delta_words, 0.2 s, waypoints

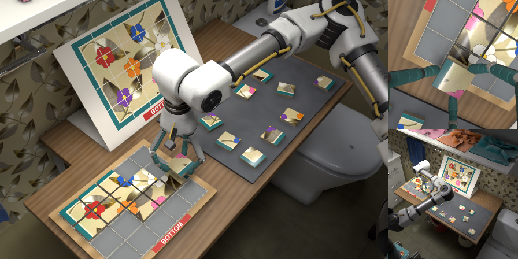R -28 796 606, 0 100 1, -75 0 66, 54, tips 0 -30 199, 29 17 199, -32 18 200. Base. Camera 859, 1 74 67, 100 -1 0

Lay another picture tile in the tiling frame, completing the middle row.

R left 26 down 3 near 79 tipnear 1 cw 1 close 15t500503499i492497498m508496498 B500500500
